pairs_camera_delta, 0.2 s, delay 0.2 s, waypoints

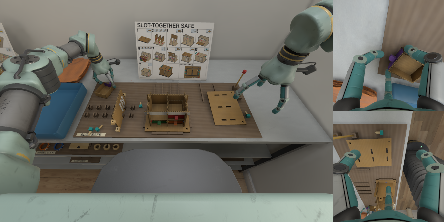R 334 -56 482, 0 58 82, -50 71 -50, 134, tips 0 -75 147, 65 37 147, -65 37 147. L -330 -173 761, 4 49 87, 67 64 -39, 62, tips 0 48 147, 18 -10 147, -41 -24 146. Base. Head 0 54. Camera 559, 0 -58 -82

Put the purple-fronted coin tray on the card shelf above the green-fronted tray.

R: position x=+0 y=+0 z=+0 rotation rx=+0.2 ry=-0.4 rz=-0.1 grip=+1 thumb thumb_x=+0 thumb_y=-1 thumb_z=+0 index index_x=+0 index_y=+0 index_z=+0 middle middle_x=+0 middle_y=+0 middle_z=+0 | L: position x=+0 y=+0 z=+0 grip=-6 index index_x=-8 index_y=+5 index_z=-1 middle middle_x=+0 middle_y=+0 middle_z=+0 | base forward=+0 left=+1 turn_left=+0.0 | head pan=-0.4 tilt=-0.1
